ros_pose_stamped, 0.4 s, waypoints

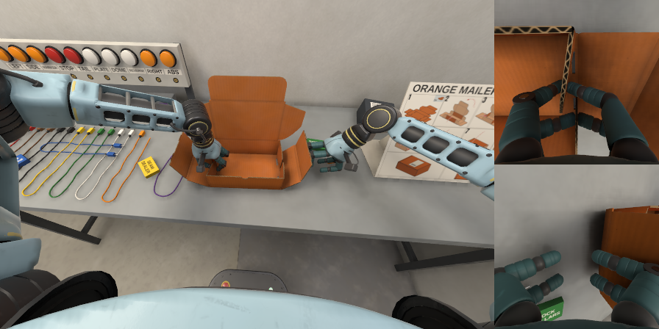R 476 -193 50, -2 50 -87, -2 87 50, 36, tips 19 -26 110, 19 26 111, -19 26 111, -19 -26 111. L 478 148 28, 14 0 -99, 0 100 0, 0, tips 18 -7 123, 19 -21 130, -19 -7 104, -19 7 104. Base. Head 4 53. Camera 127 4 501, 60 4 -80, 6 -100 0
right_pose: {position: {x: 0.4762, y: -0.1928, z: 0.0496}, orientation: {x: 0.012, y: -0.966, z: -0.259, w: 0.005}}
right_gripper: {position: 0.0359}
right_thumb: {thumb_x: 0.0185, thumb_y: -0.0261, thumb_z: 0.1104}
right_index: {index_x: 0.0186, index_y: 0.0260, index_z: 0.1107}
right_middle: {middle_x: -0.0186, middle_y: 0.0261, middle_z: 0.1109}
right_ring: {ring_x: -0.0186, ring_y: -0.0259, ring_z: 0.1108}
left_pose: {position: {x: 0.4785, y: 0.1481, z: 0.0277}, orientation: {x: 0.000, y: 0.998, z: -0.001, w: 0.071}}
left_gripper: {position: 0.0000}
left_thumb: {thumb_x: 0.0184, thumb_y: -0.0074, thumb_z: 0.1228}
left_index: {index_x: 0.0186, index_y: -0.0213, index_z: 0.1302}
left_middle: {middle_x: -0.0186, middle_y: -0.0066, middle_z: 0.1044}
left_ring: {ring_x: -0.0186, ring_y: 0.0068, ring_z: 0.1044}
base: {forward: 0.0000, left: 0.0000, turn_left: 0.000}
head: {pan: 0.063, tilt: 0.923}

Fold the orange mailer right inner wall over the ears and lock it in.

right_pose: {position: {x: 0.4750, y: -0.1242, z: 0.0829}, orientation: {x: 0.012, y: -0.966, z: -0.259, w: 0.004}}
right_gripper: {position: 0.0363}
right_thumb: {thumb_x: 0.0185, thumb_y: -0.0268, thumb_z: 0.1105}
right_index: {index_x: 0.0186, index_y: 0.0259, index_z: 0.1111}
right_middle: {middle_x: -0.0186, middle_y: 0.0263, middle_z: 0.1110}
right_ring: {ring_x: -0.0186, ring_y: -0.0261, ring_z: 0.1110}
left_pose: {position: {x: 0.4793, y: 0.1487, z: 0.0244}, orientation: {x: -0.002, y: 0.998, z: 0.002, w: 0.070}}
left_thumb: {thumb_x: 0.0186, thumb_y: -0.0185, thumb_z: 0.1139}
left_index: {index_x: 0.0186, index_y: -0.0084, index_z: 0.1270}
left_middle: {middle_x: -0.0186, middle_y: 0.0006, middle_z: 0.0997}
left_ring: {ring_x: -0.0186, ring_y: -0.0009, ring_z: 0.0989}
head: {pan: 0.064, tilt: 0.924}
